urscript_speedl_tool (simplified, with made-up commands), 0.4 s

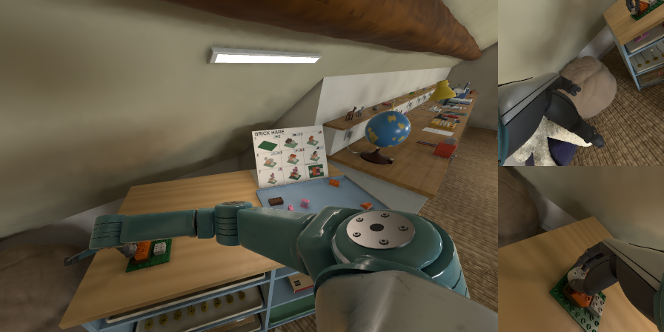R -385 520 349, -6 100 -1, -45 -2 89, 23, tips 14 29 124, 24 66 125, 6 67 125. L -502 374 -254, 0 100 0, 62 0 -78, 96, tips 15 12 123, 21 -106 124, 4 -106 125. Base. Head -55 30. Camera 567, 0 51 86, 100 0 0

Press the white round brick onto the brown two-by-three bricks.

right: speedl(in_tool([0.004, -0.001, -0.008, 0.03, -0.12, 0.00]), a=5)
right: rq_move(234)
right: set_thumb([0.000, 0.000, 0.000])
right: set_index([0.000, 0.000, 0.000])
right: set_middle([0.000, 0.000, 0.000])
left: speedl(in_tool([0.000, 0.000, 0.000, 0.00, 0.00, 0.00]), a=5)
left: rq_move(0)
left: set_thumb([0.000, 0.000, 0.000])
left: set_index([0.000, 0.000, 0.000])
left: set_middle([0.000, 0.000, 0.000])
set_base([0.000, 0.000, 0.000])
set_head([0.00, 0.00])
